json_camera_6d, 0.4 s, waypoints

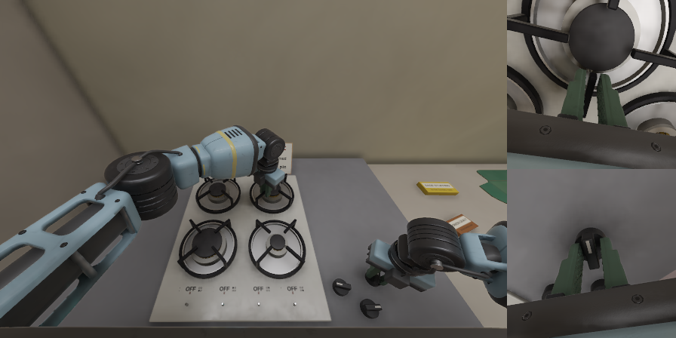R 331 288 463, 0 72 69, 84 38 -40, 21. L 43 82 627, 0 73 69, 71 48 -52, 15. Base. Head 0 44. Camera 554, 0 -72 -69
{"right": {"position": [0.331, 0.288, 0.463], "rotation": [0.550, -0.579, 0.602, 0.835, 0.378, -0.399], "gripper": 0.021}, "left": {"position": [0.043, 0.082, 0.627], "rotation": [0.708, -0.486, 0.513, 0.706, 0.484, -0.517], "gripper": 0.015}, "base": [0.000, 0.000, 0.000], "head": [0.001, 0.760]}

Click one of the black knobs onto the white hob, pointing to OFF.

{"right": {"position": [0.331, 0.287, 0.462], "rotation": [0.550, -0.580, 0.601, 0.835, 0.378, -0.399], "gripper": 0.000}, "left": {"position": [0.043, 0.080, 0.624], "rotation": [0.708, -0.486, 0.512, 0.706, 0.483, -0.519], "gripper": 0.023}, "base": [0.000, 0.000, 0.000], "head": [0.001, 0.759]}
